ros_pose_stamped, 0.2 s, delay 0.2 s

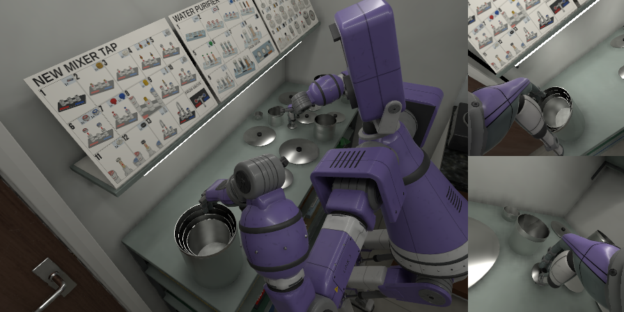R 536 -341 25, 4 -6 -100, 61 -79 7, 9, tips 15 34 125, 24 57 126, 6 58 125, -10 40 66. L 304 408 302, 0 0 -100, -100 0 0, 96, tips 15 12 123, 21 -106 124, 4 -106 125, -13 -107 122. Base. Camera -6 701 847, 52 -55 -65, -79 -60 -11
right_pose: {position: {x: 0.5362, y: -0.3411, z: 0.0252}, orientation: {x: 0.945, y: 0.325, z: 0.012, w: 0.034}}
right_gripper: {position: 0.0092}
right_thumb: {thumb_x: 0.0151, thumb_y: 0.0336, thumb_z: 0.1245}
right_index: {index_x: 0.0241, index_y: 0.0572, index_z: 0.1259}
right_middle: {middle_x: 0.0065, middle_y: 0.0583, middle_z: 0.1254}
right_ring: {ring_x: -0.0100, ring_y: 0.0401, ring_z: 0.0660}
left_pose: {position: {x: 0.3040, y: 0.4084, z: 0.3016}, orientation: {x: 0.707, y: -0.707, z: 0.000, w: 0.000}}
left_gripper: {position: 0.0960}
left_thumb: {thumb_x: 0.0150, thumb_y: 0.0120, thumb_z: 0.1231}
left_index: {index_x: 0.0211, index_y: -0.1057, index_z: 0.1242}
left_middle: {middle_x: 0.0040, middle_y: -0.1062, middle_z: 0.1253}
left_ring: {ring_x: -0.0126, ring_y: -0.1069, ring_z: 0.1215}
base: {forward: 0.0000, left: 0.0000, turn_left: 0.000}

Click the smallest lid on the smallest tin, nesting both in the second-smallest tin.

right_pose: {position: {x: 0.5358, y: -0.3420, z: 0.0359}, orientation: {x: 0.945, y: 0.325, z: 0.012, w: 0.035}}
right_gripper: {position: 0.0000}
right_thumb: {thumb_x: 0.0161, thumb_y: 0.0426, thumb_z: 0.1215}
right_index: {index_x: 0.0229, index_y: 0.0537, index_z: 0.1237}
right_middle: {middle_x: 0.0056, middle_y: 0.0518, middle_z: 0.1236}
right_ring: {ring_x: -0.0099, ring_y: 0.0402, ring_z: 0.0612}
left_pose: {position: {x: 0.3041, y: 0.4084, z: 0.3014}, orientation: {x: 0.707, y: -0.707, z: 0.000, w: 0.000}}
base: {forward: 0.0000, left: 0.0001, turn_left: 0.000}
